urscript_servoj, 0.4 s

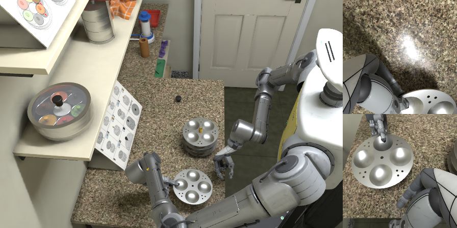R joints 25 37 -87 129 10 -65 115, 294 35 944, -42 55 -72, 88 6 -47, 13, tips 15 30 134, 16 72 136, 7 47 80, -11 44 71. L joints 44 40 -62 86 89 -85 74, 487 153 929, -82 -43 -37, -33 -17 93, 0, tips 17 -42 134, 18 -55 135, 7 -49 68, -11 -47 60. Torso joints 939. Base. Camera 221 687 2141, 28 -57 -77, -92 -40 -4
servoj([0.4294, 0.6437, -1.5176, 2.2549, 0.1703, -1.1317, 1.9986]) # right
rq_move(222) # right
set_thumb([0.015, 0.030, 0.134]) # right
set_index([0.016, 0.072, 0.136]) # right
set_middle([0.007, 0.047, 0.080]) # right
set_ring([-0.011, 0.044, 0.071]) # right
servoj([0.7611, 0.6900, -1.0902, 1.4936, 1.5509, -1.4891, 1.2873]) # left
rq_move(255) # left
set_thumb([0.017, -0.042, 0.134]) # left
set_index([0.018, -0.055, 0.135]) # left
set_middle([0.007, -0.049, 0.068]) # left
set_ring([-0.011, -0.047, 0.060]) # left
set_torso([0.939])
set_base([0.000, 0.000, 0.0000])

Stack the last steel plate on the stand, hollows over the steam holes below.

rq_move(223) # right
set_index([0.016, 0.071, 0.136]) # right
set_ring([-0.011, 0.044, 0.072]) # right
servoj([0.7595, 0.6902, -1.0902, 1.4899, 1.5522, -1.4896, 1.2830]) # left
rq_move(254) # left
set_thumb([0.021, -0.075, 0.117]) # left
set_index([0.025, -0.024, 0.117]) # left
set_middle([0.007, -0.048, 0.068]) # left
set_ring([-0.011, -0.046, 0.060]) # left
set_base([0.000, 0.000, 0.0002])
